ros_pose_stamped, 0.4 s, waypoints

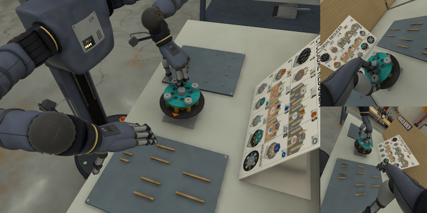R 540 -359 192, 0 0 -100, 34 94 0, 96, tips 15 -26 115, 21 119 115, 4 121 117, -12 121 113, -28 117 92. L 481 2 115, -1 0 -100, -96 28 1, 26, tips 15 -26 124, 24 -68 126, 6 -67 125, -10 -41 63, -22 -40 58. Base. Camera 830 -571 707, -41 55 -73, 85 51 -9
right_pose: {position: {x: 0.5399, y: -0.3593, z: 0.1922}, orientation: {x: -0.173, y: -0.985, z: 0.000, w: 0.000}}
right_gripper: {position: 0.0960}
right_thumb: {thumb_x: 0.0151, thumb_y: -0.0263, thumb_z: 0.1148}
right_index: {index_x: 0.0214, index_y: 0.1194, index_z: 0.1152}
right_middle: {middle_x: 0.0040, middle_y: 0.1205, middle_z: 0.1166}
right_ring: {ring_x: -0.0120, ring_y: 0.1206, ring_z: 0.1128}
right_little: {little_x: -0.0282, little_y: 0.1172, little_z: 0.0920}
left_pose: {position: {x: 0.4814, y: 0.0022, z: 0.1151}, orientation: {x: 0.601, y: -0.799, z: -0.001, w: 0.005}}
left_gripper: {position: 0.0264}
left_thumb: {thumb_x: 0.0147, thumb_y: -0.0259, thumb_z: 0.1244}
left_index: {index_x: 0.0242, index_y: -0.0676, index_z: 0.1255}
left_middle: {middle_x: 0.0061, middle_y: -0.0671, middle_z: 0.1250}
left_ring: {ring_x: -0.0100, ring_y: -0.0408, ring_z: 0.0633}
left_little: {little_x: -0.0222, little_y: -0.0405, little_z: 0.0576}
base: {forward: 0.0000, left: 0.0000, turn_left: 0.000}

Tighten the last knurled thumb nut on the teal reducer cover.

right_pose: {position: {x: 0.5397, y: -0.3595, z: 0.1922}, orientation: {x: -0.173, y: -0.985, z: 0.000, w: 0.000}}
right_thumb: {thumb_x: 0.0149, thumb_y: -0.0259, thumb_z: 0.1146}
right_middle: {middle_x: 0.0040, middle_y: 0.1202, middle_z: 0.1165}
right_little: {little_x: -0.0280, little_y: 0.1172, little_z: 0.0919}
left_pose: {position: {x: 0.4810, y: 0.0021, z: 0.1150}, orientation: {x: 0.876, y: -0.483, z: -0.002, w: 0.001}}
left_gripper: {position: 0.0242}
left_thumb: {thumb_x: 0.0147, thumb_y: -0.0284, thumb_z: 0.1244}
left_index: {index_x: 0.0237, index_y: -0.0646, index_z: 0.1255}
left_middle: {middle_x: 0.0061, middle_y: -0.0652, middle_z: 0.1251}
left_ring: {ring_x: -0.0100, ring_y: -0.0408, ring_z: 0.0653}
left_little: {little_x: -0.0214, little_y: -0.0399, little_z: 0.0587}
